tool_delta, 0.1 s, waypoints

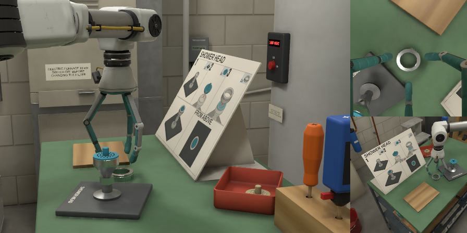R -127 314 1022, 0 100 0, 97 0 25, 71, tips 0 -42 199, 36 21 199, -36 21 200. Camera 1212, 0 22 98, 100 0 0

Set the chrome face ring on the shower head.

R500500502500500500501t500500500i500500500m500500500
